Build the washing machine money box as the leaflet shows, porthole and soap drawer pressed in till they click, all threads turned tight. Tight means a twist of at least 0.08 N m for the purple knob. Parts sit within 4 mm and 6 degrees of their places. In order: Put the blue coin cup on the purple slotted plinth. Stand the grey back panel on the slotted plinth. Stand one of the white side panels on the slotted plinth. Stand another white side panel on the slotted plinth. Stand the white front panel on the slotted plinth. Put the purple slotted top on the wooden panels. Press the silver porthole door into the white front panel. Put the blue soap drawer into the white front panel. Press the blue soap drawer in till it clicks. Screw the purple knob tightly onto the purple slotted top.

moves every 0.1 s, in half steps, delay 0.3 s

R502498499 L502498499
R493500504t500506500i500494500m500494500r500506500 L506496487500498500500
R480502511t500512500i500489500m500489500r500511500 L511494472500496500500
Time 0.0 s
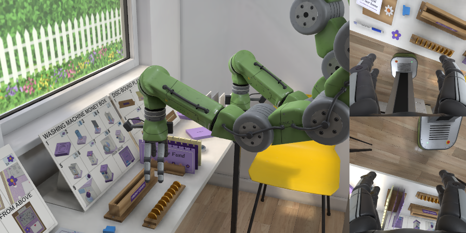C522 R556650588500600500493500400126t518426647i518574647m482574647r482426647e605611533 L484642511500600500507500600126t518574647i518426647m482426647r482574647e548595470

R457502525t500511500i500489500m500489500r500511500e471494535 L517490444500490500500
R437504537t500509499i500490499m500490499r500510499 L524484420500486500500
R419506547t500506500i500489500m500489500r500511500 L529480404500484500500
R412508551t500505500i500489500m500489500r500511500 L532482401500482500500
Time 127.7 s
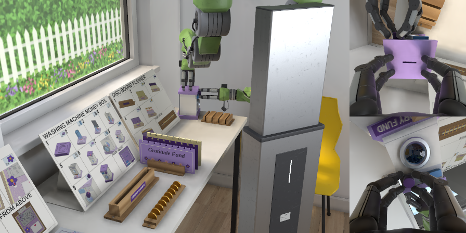C522 R533673760401500517484471406015t519484647i518515646m482514646r482485647e612631687 L515661756499600501483501401058t518536646i518463647m482464647r482538646e524604679

R496500499 Lt501500500r500505502
R494500498m500502501 Li500499501
Lm500499500
Rm500503501 Lr500504502
Lt500500499
Rm500504501 Li500500501r500503502
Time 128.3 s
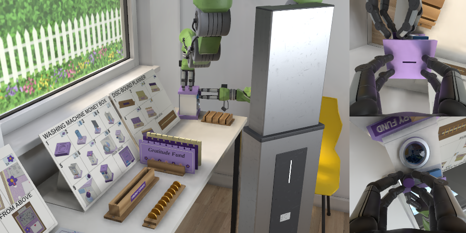C522 R533673759401500517484471406015t519484647i518515646m482514646r482485647e612631687 L515660756499600501483501401058t519536647i518463647m482463647r482538647e524603679

R496500499t500505500i500495500m500497501r500505500 Lm500501500
R496500499500498500500m500496501 Lr500502502
R496500499486498504500t500505500r500505500
R496502501458500508500t500505500i500495500m500495500r500505500 Lt500500501i500501501
R495502503428500512500t500505500i500495500m500494500r500505500 Lr500502502
R496502501402500514500t500505500i500495500m500494500r500505500 Lr500501502
R496502501388500518500t500501499i500499499m500498499r500501499
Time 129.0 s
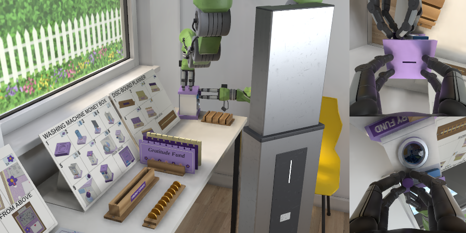C522 R533672759401499516485464408005t519490647i518511646m482511647r482489647e612631687 L515660756499600501483501401058t519536646i518463647m482463647r482538647e524603679

R496502501382500519500t500511495i500485493m500484493r500515493 Li500502501
R496502501381498521500t500524486i500468479m500467479r500532479 Lr500500502
R498502501381498521500t500533477i500456464m500456463r500543464 Lt499500500
R498502501382500519500m500456463r500542464 Li500503501
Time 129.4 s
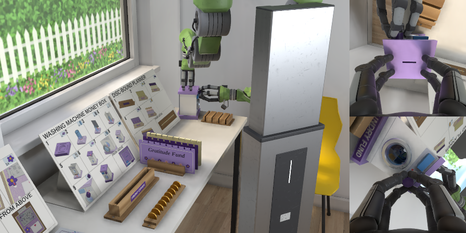C522 R533672759401499517491418444000t519493647i518507647m482508647r482493647e612631687 L515660756499600501483501401058t519536647i518462647m482463647r482538647e524603679

R498502499382500519500m500457464r500542465 Lt499500499i500503500
R500500500381500521500 Lr500499502
R499502502381500521500 Li500504500
R499502502383500519500 Lt501500500
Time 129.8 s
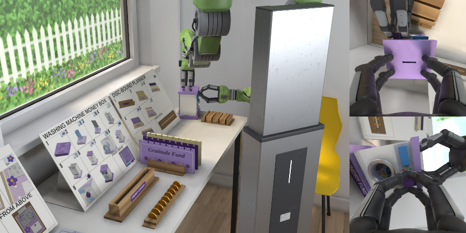C522 R533673759401500516506406534000t519496645i518505645m482505646r482496645e612630687 L515660756499600501483501401058t518536647i518462647m482463647r482538647e524603679

R499502502383500519500 Lm500501500r500499502
R499502502382500519500 Li500505500r500498502
R498502501381500521500
R498502501381500521500
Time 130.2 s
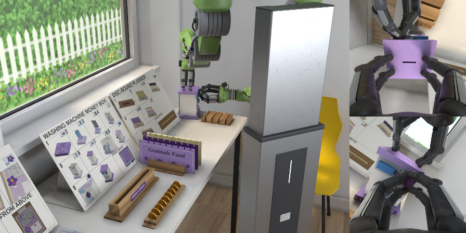C522 R533672759401500516515454588000t519496645i518505645m482506646r482497645e612630688 L515660756499600501483501401058t518536646i518462647m482463647r482537647e524603679

R499504502382500519500 Li500506501
R499504502382500519500 Li500506501m500502500r500497502
R498504501383500519500 Li500507500
R498502499382500519500i500459466 Lm500501500
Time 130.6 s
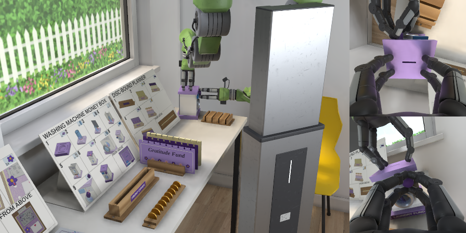C522 R533672759401499516515536592000t519496645i518505645m482505646r482497645e612629688 L515661756499600501483501401058t519536646i518462646m482463647r482537647e524603679

R500502500382500519500 L499536489
R500502500381500521500 Lm500499500r500496502
R499502502383500521500 Li500506500
R498502501383500519500
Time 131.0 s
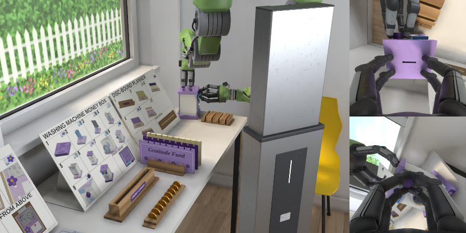C522 R533672759401500516505594534000t520497645i518504645m482505646r482496645e611628689 L515660756499600501483501401057t519536646i518463647m482465647r482537647e524603679

R499502502382500519500
R499502502382498519500e495484515 Lr500495502
R499504502381498521500
R499504502392500518500
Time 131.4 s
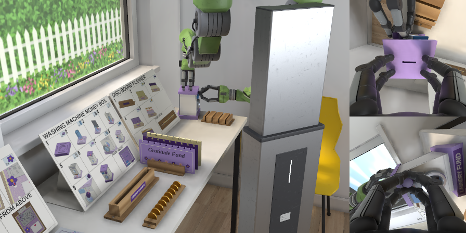C522 R533672759401499517492588453000t520497645i518505645m482505646r482497645e611626690 L515661756499600501483500401056t519536646i518464646m482464647r482537647e524603679

R499502504410500515500e496486513
R498500506438500511500r500540466
R497500510469500505500m500455463r500539467 Li500504501r500496501
Li500501501
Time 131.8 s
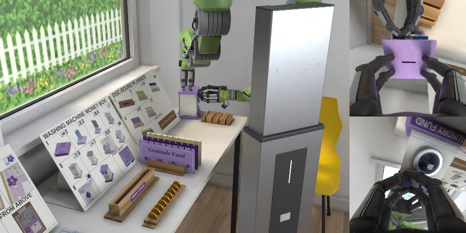C522 R533673758401500516485525404000t520497645i518505645m482507646r482498645e610623693 L515660756499600501484500401055t519536646i518465646m482464647r482537647e524603679

hold
Ri500457465 Li500498501r500497502
R497504503t499527481i500461469m500459468r500535471
R499504504t499513492i500478486m500475485r500519488 Li500497501r500498502
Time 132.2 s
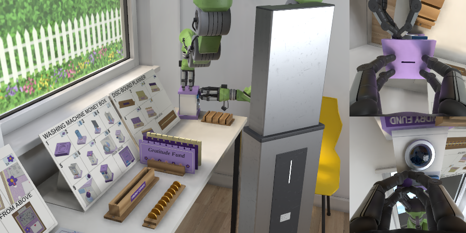C522 R533672759401499516484497401000t520497645i518505646m482507646r482499644e610621694 L515661755499600501484501401052t519536646i518468646m482464646r482535646e524603679

R501504504t499495499i500501498m500499497r500495499 Li500496501
R503504503t499488501i500510501m500508500r500486502 Li500495501
R503504503516502496500
R501504502542502492500r500488503 Li500494501
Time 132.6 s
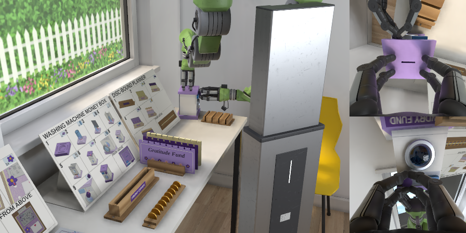C522 R533672759401499516484497401000t519495645i518506645m482508646r482497644e610622694 L515661755499600501483501401052t519536646i518468646m482464646r482535646e524603679

R499502504572500488500t500498501r500493502 Li500493501r500499502
R498502501597500483500r500498500 Li500492501
R497502503612500482500r500501500 Li500491502
R498502501617500481500
